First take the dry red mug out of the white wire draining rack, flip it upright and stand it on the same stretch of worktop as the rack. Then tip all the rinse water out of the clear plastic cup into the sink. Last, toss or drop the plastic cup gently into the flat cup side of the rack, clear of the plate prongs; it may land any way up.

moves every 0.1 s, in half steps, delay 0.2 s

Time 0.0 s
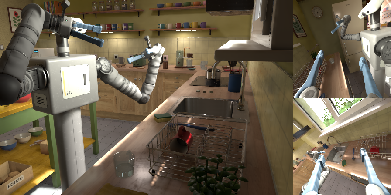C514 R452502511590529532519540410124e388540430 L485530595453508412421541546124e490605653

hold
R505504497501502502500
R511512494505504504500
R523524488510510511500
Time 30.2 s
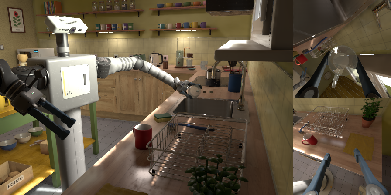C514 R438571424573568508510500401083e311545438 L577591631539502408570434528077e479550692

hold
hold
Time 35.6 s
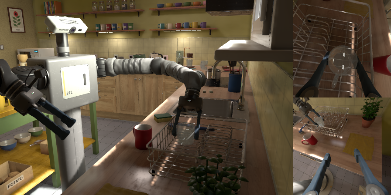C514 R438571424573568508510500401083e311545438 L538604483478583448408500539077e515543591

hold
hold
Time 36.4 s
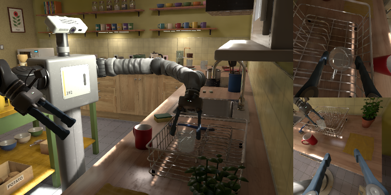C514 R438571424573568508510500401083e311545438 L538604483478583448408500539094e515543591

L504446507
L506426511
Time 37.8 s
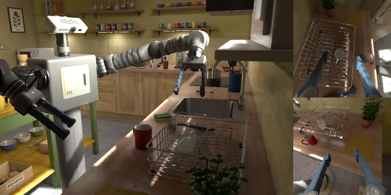C514 R438571424573568508510500401083e311545438 L543560493478583449408500539094e512521595

L500500500
hold
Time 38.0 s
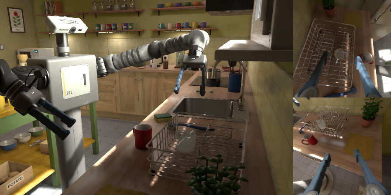C514 R438571424573568508510500401083e311545438 L542560493478583449408500539094e512521595

hold
hold
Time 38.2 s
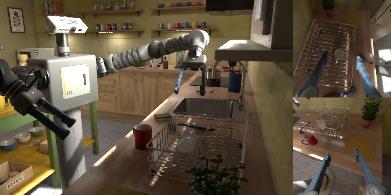C514 R438571424573568508510500401083e311545438 L542560493478583449408500539094e512521595

hold
hold
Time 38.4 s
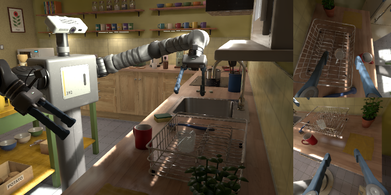C514 R438571424573568508510500401083e311545438 L542560493478583449408500539094e512521595

hold
hold
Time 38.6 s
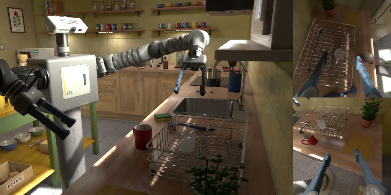C514 R438571424573568508510500401083e311545438 L542560493478583449408500539094e512521595

hold
hold
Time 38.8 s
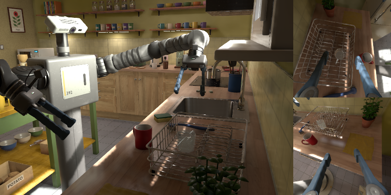C514 R438571424573568508510500401083e311545438 L542560493478583449408500539094e512521595

hold
hold
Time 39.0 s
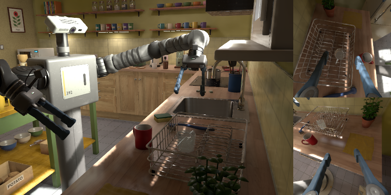C514 R438571424573568508510500401083e311545438 L542560493478583449408500539094e512521595

hold
hold
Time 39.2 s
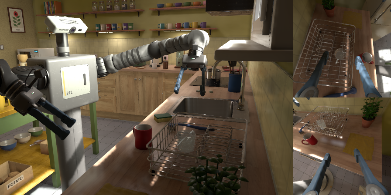C514 R438571424573568508510500401083e311545438 L542560493478583449408500539094e512521595

hold
hold
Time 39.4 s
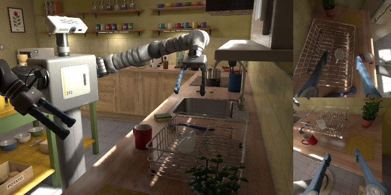C514 R438571424573568508510500401083e311545438 L542560493478583449408500539094e512521595

done
